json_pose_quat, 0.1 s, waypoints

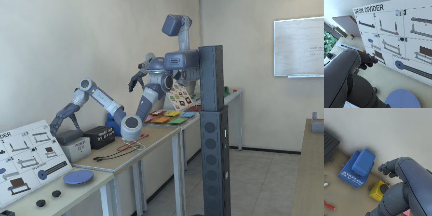R 488 -231 314, 0 0 -100, 100 0 0, 96, tips 15 -12 123, 21 106 124, 4 106 125, -13 107 122, -28 104 102. L 444 511 242, 7 0 -100, -58 -81 -4, 96, tips 15 12 123, 21 -106 124, 4 -106 125, -13 -107 122, -28 -104 102. Base. Camera -610 1566 610, 45 -87 -20, -89 -44 -7
{"right": {"position": [0.488, -0.231, 0.314], "rotation": [0.001, -0.707, -0.707, 0.001], "gripper": 0.096, "thumb": [0.015, -0.012, 0.123], "index": [0.021, 0.106, 0.124], "middle": [0.004, 0.106, 0.125], "ring": [-0.013, 0.107, 0.122], "little": [-0.028, 0.104, 0.102]}, "left": {"position": [0.444, 0.511, 0.242], "rotation": [0.009, -0.952, 0.306, -0.033], "gripper": 0.096, "thumb": [0.015, 0.012, 0.123], "index": [0.021, -0.106, 0.124], "middle": [0.004, -0.106, 0.125], "ring": [-0.013, -0.107, 0.122], "little": [-0.028, -0.104, 0.102]}, "base": [0.000, 0.000, 0.000]}

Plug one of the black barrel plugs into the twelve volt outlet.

{}
